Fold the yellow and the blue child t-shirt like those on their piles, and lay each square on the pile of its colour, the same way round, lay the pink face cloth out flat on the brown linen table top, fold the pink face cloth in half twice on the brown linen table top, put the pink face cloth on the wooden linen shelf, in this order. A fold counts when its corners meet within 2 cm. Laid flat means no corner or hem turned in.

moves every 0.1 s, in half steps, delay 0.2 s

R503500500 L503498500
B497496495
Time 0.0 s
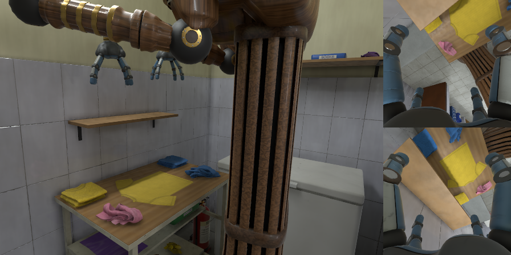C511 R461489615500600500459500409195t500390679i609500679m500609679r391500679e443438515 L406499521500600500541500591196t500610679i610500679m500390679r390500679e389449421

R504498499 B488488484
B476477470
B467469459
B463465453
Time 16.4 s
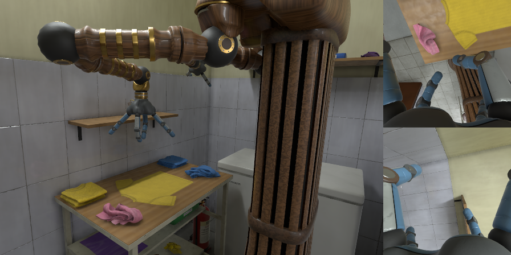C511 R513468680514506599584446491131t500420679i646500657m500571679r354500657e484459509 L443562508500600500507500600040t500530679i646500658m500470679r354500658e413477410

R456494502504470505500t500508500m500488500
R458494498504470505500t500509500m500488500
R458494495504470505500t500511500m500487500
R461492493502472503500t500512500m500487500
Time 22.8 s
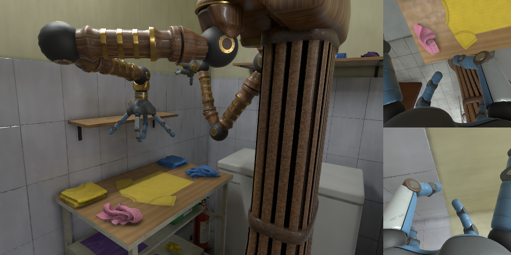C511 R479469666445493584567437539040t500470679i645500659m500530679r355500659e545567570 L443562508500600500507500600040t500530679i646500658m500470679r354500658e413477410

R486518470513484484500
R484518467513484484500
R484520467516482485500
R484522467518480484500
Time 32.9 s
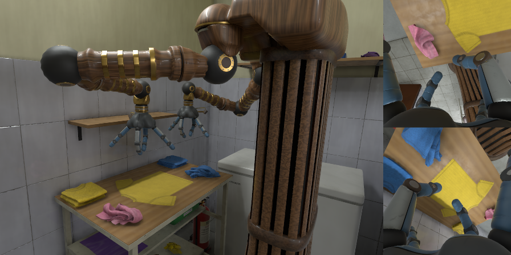C511 R496578593500600500441500420040t500470679i645500659m500530679r355500659e587539635 L443580508500600500507500600040t500530679i646500658m500470679r354500658e413494410

R502536499e496540501 L503538498e500540503
R502538499e496540501 L502540499e500542503
R503542500e497542500 L502540499e500544503
R503542500e497542500 L503540500e500544503
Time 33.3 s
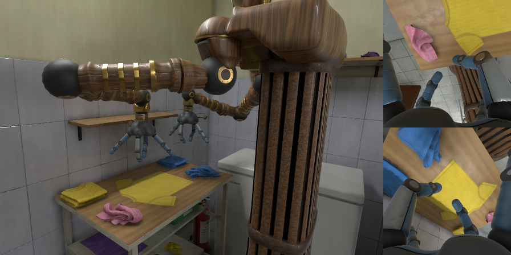C511 R496587593500600500441500420040t500470679i645500659m500530679r355500659e586547635 L443589508500600500507500600040t500530679i646500658m500470679r354500658e413503410

R502542499e497542500 L503540500e500544503
R502540499e497542500 L502542499e500544503
R502540499e496542501 L502540499e500542503
R502540499e496542501 L502540499e500544503
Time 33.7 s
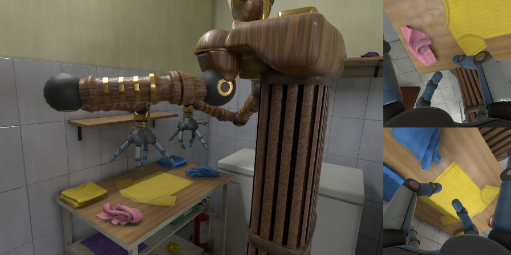C511 R496596593500600500441500420040t500470679i645500659m500530679r355500659e586557635 L444598508500600500507500600040t500530679i646500658m500470679r354500658e413512410

R502542499e497542500 L502542499e500546503
R502538499e497540500 L502538499e500542503
R502538499e497538500 L502538499e500540503
R503536498e497538500 L502536499e500540503
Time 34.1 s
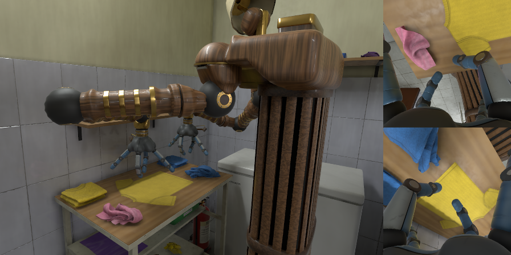C511 R496605593500600500441500420040t500470679i645500659m500530679r355500659e586566635 L443608508500600500507500600040t500530679i646500658m500470679r354500658e413521410

R502536499e497538500 L502536499e500540503
R502532499e496536501 L502532499e500536503
R502524499e492532503 L502524499e498532501
R502512499e492518503 L503512500
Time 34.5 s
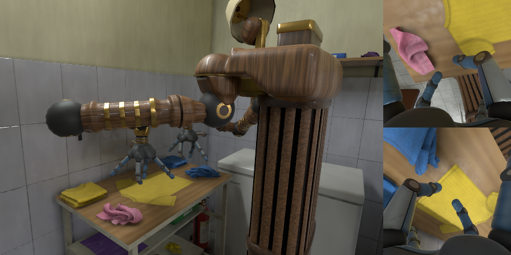C511 R496614593500600500441500420040t500470679i645500659m500530679r355500659e586574635 L443616508500600500507500600040t500530679i646500658m500470679r354500658e413530410

hold
hold
hold
hold
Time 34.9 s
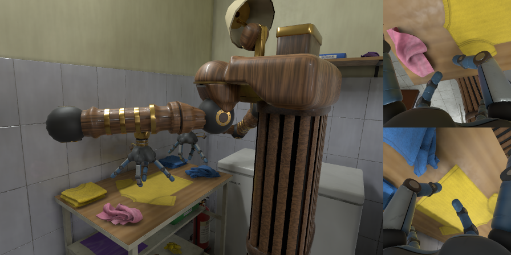C511 R496615593500600500441500420040t500470679i645500659m500530679r355500659e586577636 L443617508500600500507500600040t500530679i646500658m500470679r354500658e413532410

R504508492e498496501 L522502505
R506514482e499488506 L544502514
R508520478e500478510 L557504521
R508522478e501468514 L563508524
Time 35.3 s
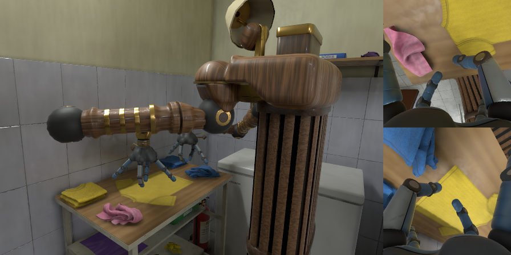C511 R497617591500600500441500420040t500470679i645500659m500530679r355500659e586576636 L448618510500600500507500600040t500530679i646500658m500470679r354500658e412533413

R507526477e496466514 L564512526
R507528474e496466514 L565516525
R509530475e496470511 L564522523
R508532478e497490502 L560528521
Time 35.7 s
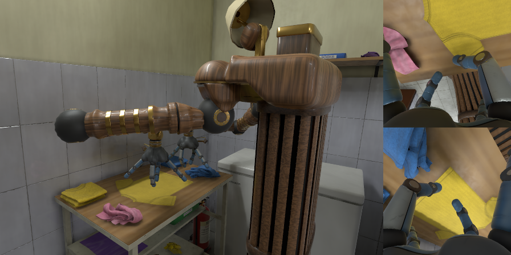C511 R498623586500600501441500420040t500470679i645500659m500530679r355500659e585568639 L462620516500600500507500600040t500530679i646500658m500470679r354500658e410537427

R505534481 L553532519502502499500
R505536483499500498500 L546534517
R504536486 L538536513
R503536490 L529538508
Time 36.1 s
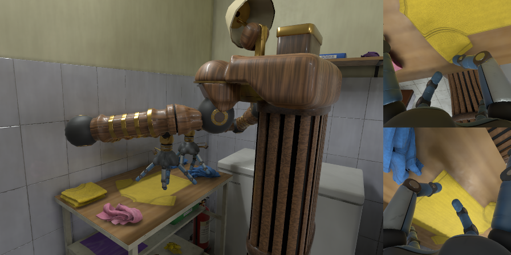C511 R499631582500600500441500420040t500470679i645500659m500530679r355500659e585569639 L473627521500600500508500600040t500530679i646500658m500470679r354500658e411544439

R503534495 L519536505
R503534498 L511536501
R502532499 L506538501
R500530497 L503540498
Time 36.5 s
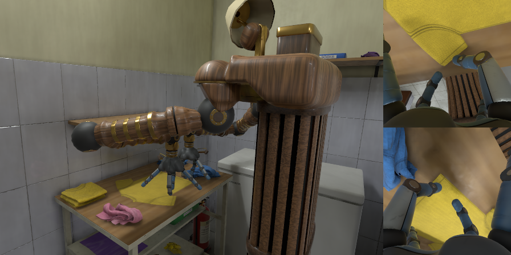C511 R499639581501600500441500420040t500470679i645500659m500530679r355500659e586573637 L478636522500600500508500600040t500530679i646500658m500470679r354500658e412550444

R500526497 L502538499
R502520499 L499534498
R502510499 L502520499
hold
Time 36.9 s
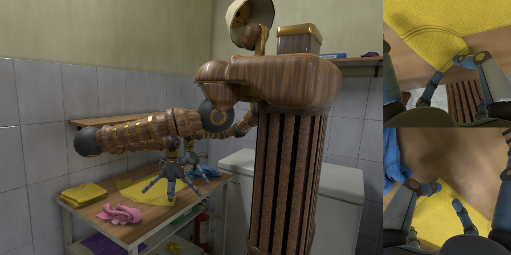C511 R499645581501600500441500420040t500470679i645500659m500530679r355500659e587576636 L478644522500600500508500600040t500530679i646500658m500470679r354500658e413554444

hold
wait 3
R499500498 L499500498
hold
hold
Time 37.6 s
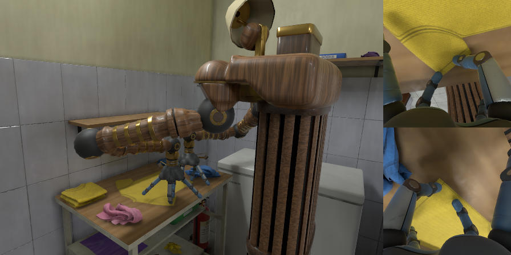C511 R499645581501600500441500420040t500470679i645500659m500530679r355500659e587576636 L478645522500600500508500600040t500530679i646500658m500470679r354500658e413555444

L500498497
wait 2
R502502499 L502504499
R502506499 L502510499
R502510499 L502512499
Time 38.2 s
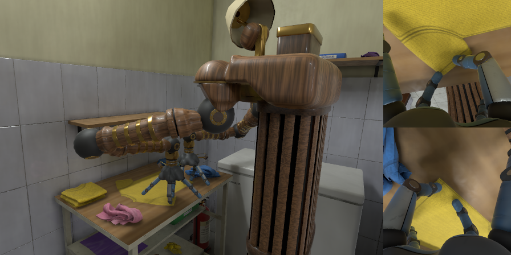C511 R499646581501600500441500420040t500470679i645500659m500530679r355500659e587576636 L478646522500600500508500600040t500530679i646500658m500470679r354500658e413555443

L500510497
L500508497
R500500497 L500506497
R500502497
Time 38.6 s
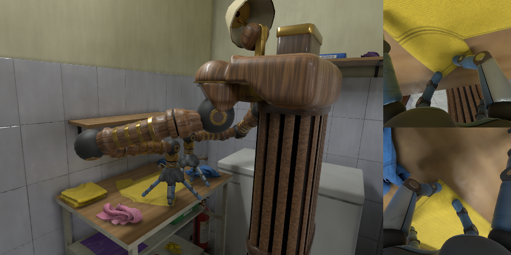C511 R499647581501600500441500420040t500470679i645500659m500530679r355500659e587576636 L478648522500600500508500600040t500530678i646500658m500471679r354500658e413556443

hold
R502502499
hold
L500504497m500499501
Lt500501501
R502502499
hold
Rt500499501 Lm500498501
hold
R500502497t500502501m500498501 Lt500498501m500502501
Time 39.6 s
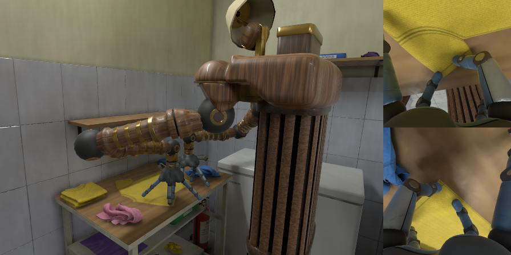C511 R499648581501600500441500420039t500471679i645500659m500530679r355500659e587577636 L478648522500600501508499600039t500529679i646500658m500471679r354500658e413556443

R499504496t500505500m500496500 Lt500495500m500504500
R498504494m500495500 Lm500505500
R497504492t500505500m500495500 L500504497t500495500m500506500
R495502491t500504500m500496500 Lt500495500m500501500
R495502491t500504500m500496500
